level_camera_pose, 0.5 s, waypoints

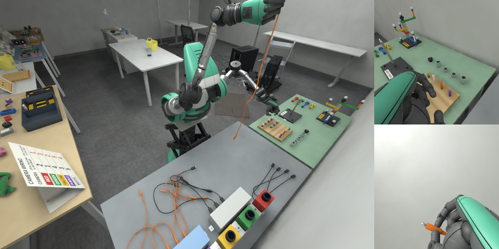R 314 23 632, 95 -31 5, 6 0 -100, 0, tips 18 35 107, 19 55 108, 7 45 62, -10 43 56, -22 42 51. L 685 760 943, 11 88 -47, -98 0 -22, 14, tips 17 -27 107, 17 -68 108, 6 -43 74, -10 -40 66, -21 -39 59. Base. Camera 1748, 2 68 74, 100 -2 0
R578506408595469505506500400000t500500500i500500500m500500500r500500500l500500500 L671690486511588453402500478014t500500500i500500500m500500500r500500500l500500500 B500500500

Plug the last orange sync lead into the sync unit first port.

R577505408595469505506500400000t500505498i501494496 L671689486511588453402500478013
